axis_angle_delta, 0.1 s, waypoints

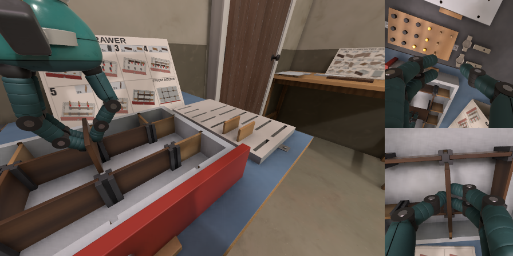R 398 8 87, -1 4 -100, -15 99 4, 0, tips 0 -9 145, 12 8 147, -12 8 146. L 393 366 234, 0 -1 -100, 91 41 0, 31, tips 0 25 145, 12 -23 147, -12 -23 147. Base. Head -30 30. Camera 186 -46 189, 75 -44 -50, -50 -86 0

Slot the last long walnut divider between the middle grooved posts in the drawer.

right position: 0.0 0.0 -0.3; thumb: 0.0 2.1 -1.2; index: 0.0 -1.8 -0.9; middle: 0.0 -1.7 -0.9
left position: 0.1 0.0 0.0; gripper: 3.2; thumb: 0.0 0.1 0.0; index: 0.0 -0.1 0.0; middle: 0.0 -0.1 0.0
base: 0.0 0.0 0.0
head: 0.1 0.0
